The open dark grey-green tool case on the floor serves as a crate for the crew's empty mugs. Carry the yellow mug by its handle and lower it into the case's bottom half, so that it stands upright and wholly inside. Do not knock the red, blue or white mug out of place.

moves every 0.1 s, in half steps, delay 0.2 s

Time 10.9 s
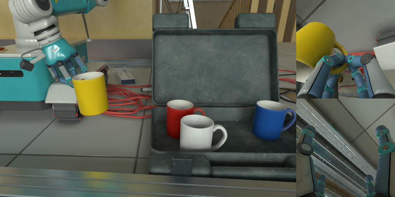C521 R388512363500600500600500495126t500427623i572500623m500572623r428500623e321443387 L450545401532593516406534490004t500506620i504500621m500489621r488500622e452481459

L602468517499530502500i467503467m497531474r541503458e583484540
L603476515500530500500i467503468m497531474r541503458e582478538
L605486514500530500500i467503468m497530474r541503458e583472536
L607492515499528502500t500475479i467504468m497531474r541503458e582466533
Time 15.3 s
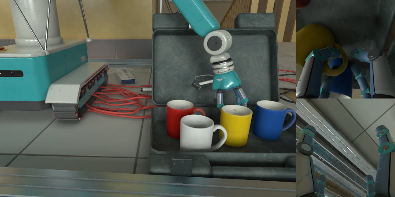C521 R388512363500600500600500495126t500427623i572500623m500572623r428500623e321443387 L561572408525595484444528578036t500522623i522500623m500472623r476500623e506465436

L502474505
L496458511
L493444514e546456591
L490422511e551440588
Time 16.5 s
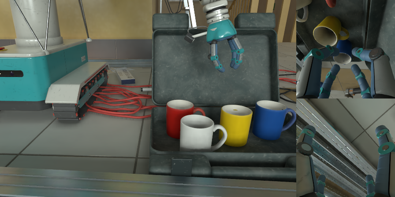C521 R388512363500600500600500495126t500427623i572500623m500572623r428500623e321443387 L555536410525595484444528578036t500525623i524500623m500475623r476500623e524440473

hold
L500498500
hold
hold
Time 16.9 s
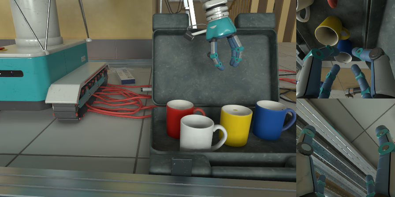C521 R388512363500600500600500495126t500427623i572500623m500572623r428500623e321443387 L554535410525595484444528578036t500525623i524500623m500475623r476500623e524439474

hold
hold
hold
hold
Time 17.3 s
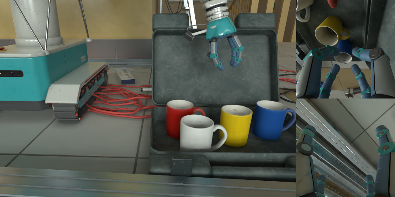C521 R388512363500600500600500495126t500427623i572500623m500572623r428500623e321443387 L554535410525595484444528578036t500525623i524500623m500475623r476500623e524439474

hold
hold
hold
hold
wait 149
done
